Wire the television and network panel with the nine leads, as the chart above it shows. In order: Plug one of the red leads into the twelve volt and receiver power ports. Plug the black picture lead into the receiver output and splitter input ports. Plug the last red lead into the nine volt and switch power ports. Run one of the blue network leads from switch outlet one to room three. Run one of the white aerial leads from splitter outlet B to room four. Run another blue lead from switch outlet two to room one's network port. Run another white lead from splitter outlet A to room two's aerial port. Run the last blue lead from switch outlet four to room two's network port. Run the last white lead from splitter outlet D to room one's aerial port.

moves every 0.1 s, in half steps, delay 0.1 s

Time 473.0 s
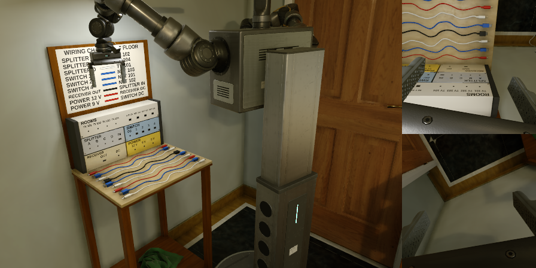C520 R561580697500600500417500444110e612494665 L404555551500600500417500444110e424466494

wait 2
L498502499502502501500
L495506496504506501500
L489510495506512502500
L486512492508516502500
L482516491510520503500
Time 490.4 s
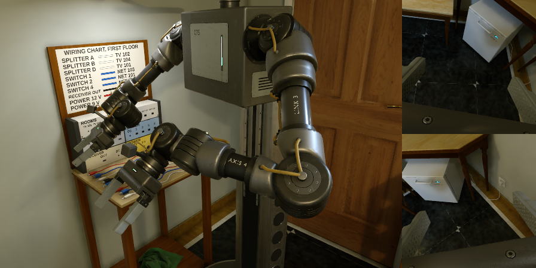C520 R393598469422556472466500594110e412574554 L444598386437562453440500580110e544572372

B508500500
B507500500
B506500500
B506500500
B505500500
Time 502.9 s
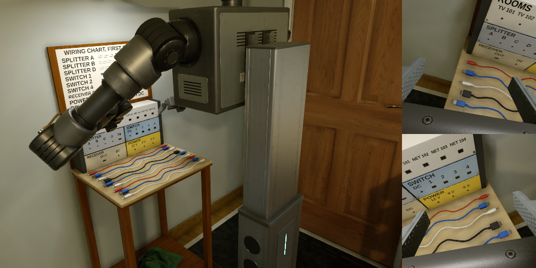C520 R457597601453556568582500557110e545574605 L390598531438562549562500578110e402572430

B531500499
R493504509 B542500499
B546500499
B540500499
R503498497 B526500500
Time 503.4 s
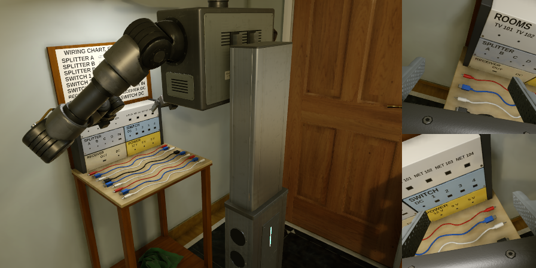C520 R445598614453556568582500557110e533574617 L378598543438562549562500578110e390572442

hold
hold
hold
hold
hold
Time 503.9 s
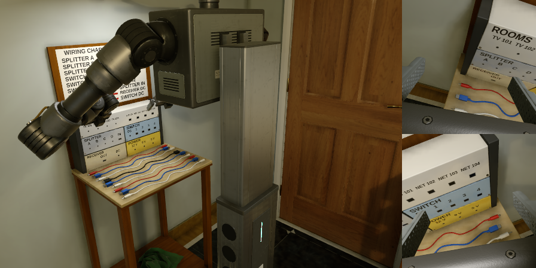C520 R442597617453556568582500557110e529574621 L375597547438561549562500578110e385572447

hold
hold
hold
hold
hold
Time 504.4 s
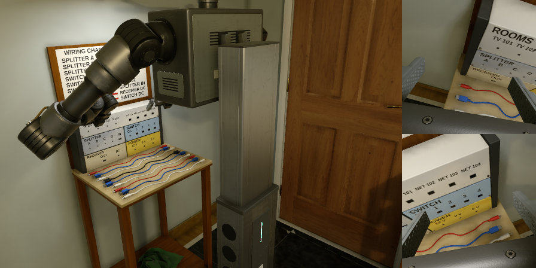C520 R440598618453556568582500557110e528574621 L374598548438562549562500578110e385572447

R499510504498504499460 L497510503499496498460
R500520508496508499460 L498518506499492496460
R506532508492512498460 L503530505498484493460
R512540510488518497500 L505538504498478493460
R515552513487524496460 L509552507496472491460
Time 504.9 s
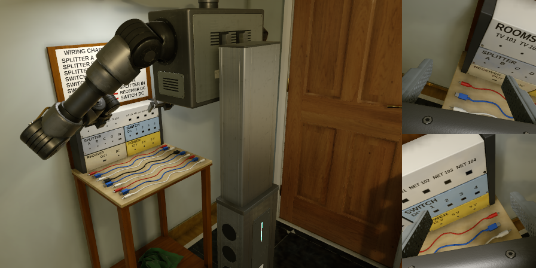C520 R441601619457558569585501552096e528576620 L374601548437564545557499582085e386573450

R515560515485526496460 L506558508497468489460
R515568515485528496461 L509566511496468486473
R515568515485530496500 L510566509496468486500
R517568515483530495500 L510564507496466486500
R515566513483530495500 L510562507496466486500
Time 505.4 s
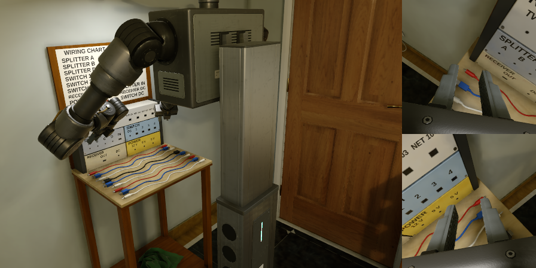C520 R445617623477569568595503530028e528582613 L376617550435572525532497595029e391579462

R515566513485530496500 L510562507496466486500
R510566515485530496500 L510562509498466487500
R505562520486530498500 L505560512497466489500
R500560521489530501500 L498558514498466491500
R493556525493530504500 L489556516502466494500
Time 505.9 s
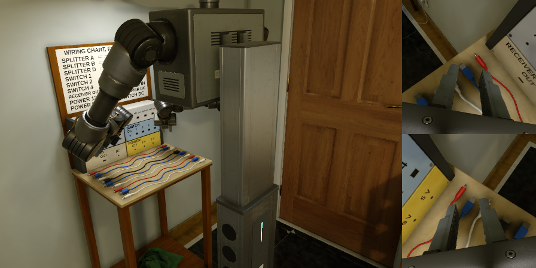C520 R448635627497579561600502502028e525588605 L378634552440580502501498600029e402587474

R487550530496532505500 L478552519505466497500
R481546532500532508500 L469550522506466500500
R478542533502530509500 L462546523508466500500
R479536531502528509500 L463542521508470502500
R481530524500524506500 L469534520508474502500
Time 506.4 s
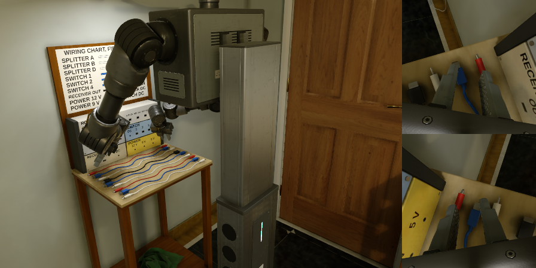C520 R444648635510581557596506474028e514585603 L372648557444582486470495595029e408586489

R487522517501516504500 L479524515506482502500
R492514512501510504500 L485514508504488501500
R496506505 L493506504
hold
R500500500500500500500
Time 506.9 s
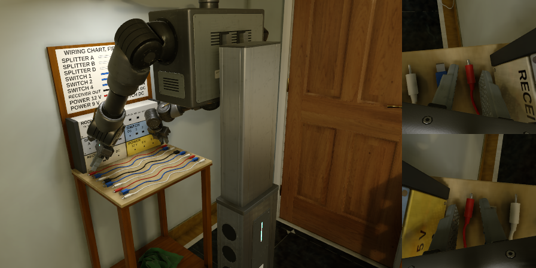C520 R441654639515582556591510460028e505582600 L367654561446582481456491589029e412584499

hold
hold
R500500500500500500493 L498502499502500501493
R499504502 L496504501
R499506504 L496506501502500501500
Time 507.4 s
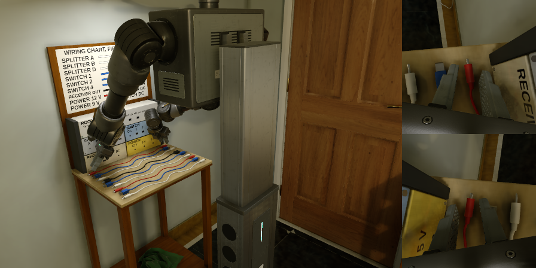C520 R441654639515582556591510460028e505582600 L367654561445582481456491589029e411584499

R496508505502500501500 L495506503503500503500
R496508505501500502500 L495508503
R499508504 L495508503502500501500
R501508502 L498508501
R499510502 L498508499
